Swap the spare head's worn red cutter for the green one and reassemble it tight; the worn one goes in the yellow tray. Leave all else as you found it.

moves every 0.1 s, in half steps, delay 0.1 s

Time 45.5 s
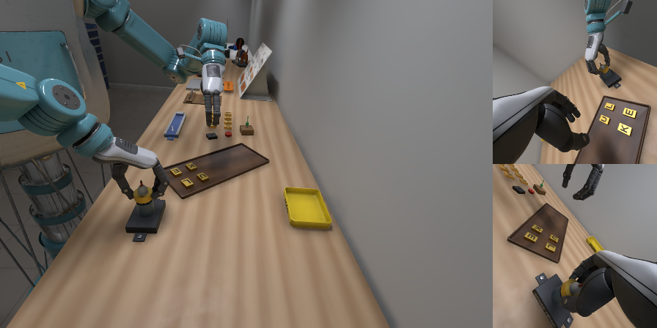C532 R454586354500600500590500543030t516525624i521569625m503569625e401499293 L482563410500600500473500596033t515478625i521430625m504429625e442548486

R502498500500464500500t501520494i499485496m501493498
R502498500500482500500t501517496i499487497m501495499
R502500500500486500500t500514497i499489498m501496499
R502500500500486500500t500512498i500490498
R500500500500486500500t500511498i500492498m500497499
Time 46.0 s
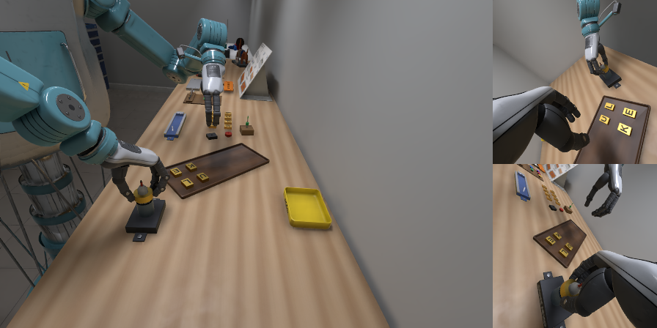C532 R455586354500600500574500568031t516523624i521569626m504569625e404488298 L482563410500600500473500596033t515478625i521430625m504429625e442548486

R500500500500486500500t500510498m500498499
R500500500500486500500t499509498i499493498
R500500500500484500500
R502498501500484500500t500512497i499491498m500497499
R502498501502486500500t500515496i499490497m500496499e504496507
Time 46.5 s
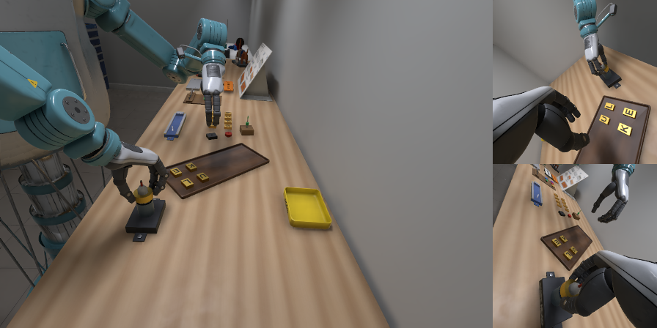C532 R455586354500600500564500577031t516523624i521569626m504569625e407483304 L482563410500600500473500596033t515478625i521430625m504429625e442548486

R500498500500486500500t500518496i500489497e499504494
R500500498500486500500i500489497
R502500500500484500500t500519495i500488497m501495499
R502498501500458500500e507512504
R502498501500422500500t500517496e509536504 Le502506500
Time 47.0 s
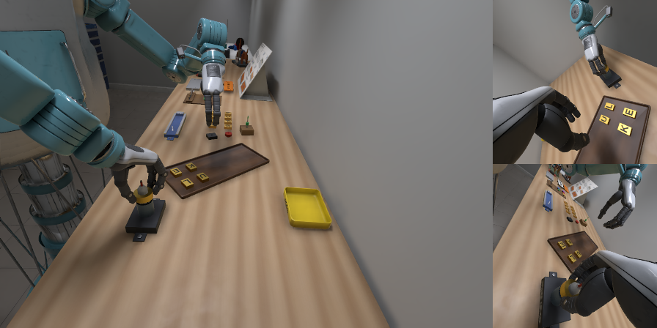C532 R455586354500600500551500586031t516523624i522568625m504569625e408483305 L482563410500600500473500596033t515478625i521430625m504429625e442548486

R500498502500400500500t500516496i499489497m500496498e513564501
R500496502500396500500i499490498m500497499e514580507
R502496501500396500500t500515497i499491498e519588526
R502496500500396500500e522588546
R502496500500406500500t500514497m500497499
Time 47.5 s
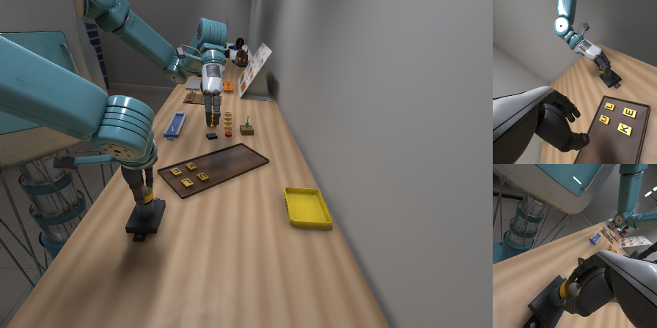C532 R455586354500600500467500594031t516523624i522568626m504569625e411499307 L482563410500600500473500596033t515478625i521430625m504429625e442548486

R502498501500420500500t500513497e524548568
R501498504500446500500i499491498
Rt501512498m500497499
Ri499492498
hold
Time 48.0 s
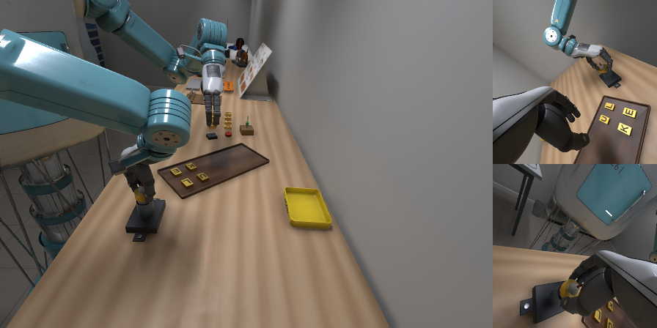C532 R455585354500600500426500568031t515523624i521569626m504569625e415510319 L482563410500600500473500596033t515478625i521430625m504429625e442548486

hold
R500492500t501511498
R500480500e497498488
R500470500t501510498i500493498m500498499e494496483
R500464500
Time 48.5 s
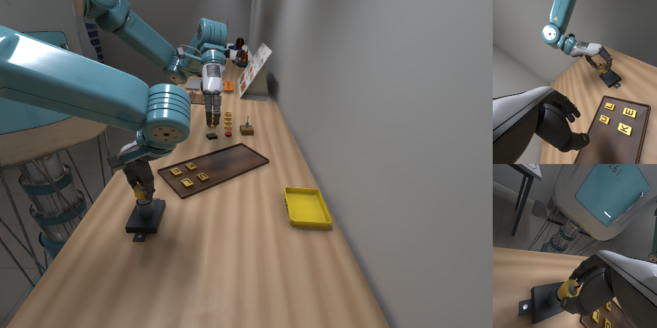C532 R455583354500600500426500568031t515523625i521569626m504569625e415509318 L482563410500600500473500596033t515478625i521430625m504429625e442548486

R500454500
R500446500t501512497i499493498m500496499
R499446494t501514497i499492498
R498452486500504500500t501515496i499492498m501494498 L500500498
R500466477500518500500t501515496m501493498 L496500491
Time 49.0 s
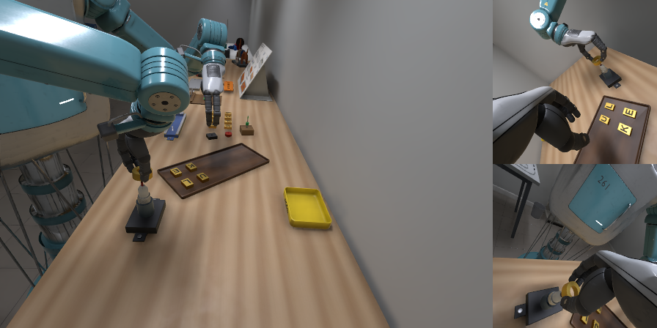C532 R455570353500600500427500568030t516524624i521567625m503571626e414503314 L482563410500600500473500596033t515478625i521430625m504429625e442548486

R501480471500532502500t501516496i500491498m501492498 L491500480
R499492463500538502500 L480500462500498500500
R498498459500536500500 L471502443500496500500
R499500455500536500500 L462504425500494500500
R499500455502538500500t501514497i499492498 L457504412500492500500
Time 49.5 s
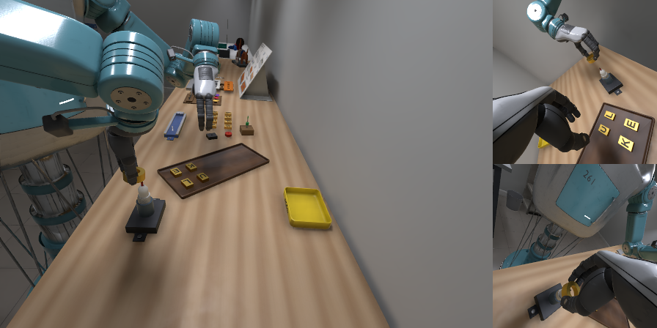C532 R455567345500600500448500586029t516525624i522566625m504571626e409499303 L478564401500600500471500596033t515478625i521430625m504429625e444550481

R499500457502538500500t501513497m500493498 L454504409500492500500
R499500457500538500500t501512497i499493498 L451502407500492500500
R499498457500538500500 L451502407500492500500
R499500457500536500500t500511498i499494499 L453504407500492500500
R499500455500536500500m501494498 L453504407500494500500
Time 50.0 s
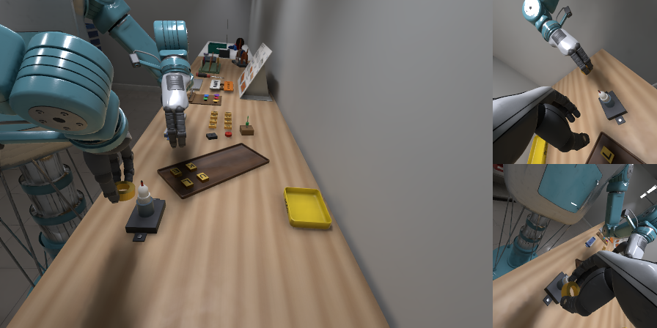C532 R454567333500600500481500598029t516524624i521566625m504570626e400498291 L466565377500600500464500593033t515478625i521430625m504429625e446555460

R499500457500538500500 L454504411500494500500
R499498457500538500500 L459510420498492499500
R499500457500538500500t500510498i500495499m500495499 L466518432e487504450
R497500457500536500500t500509498i500496499 L478534456500496500500e497500480
R499500457500536500500t500508498i500497499m500496499 L488548476e495506503
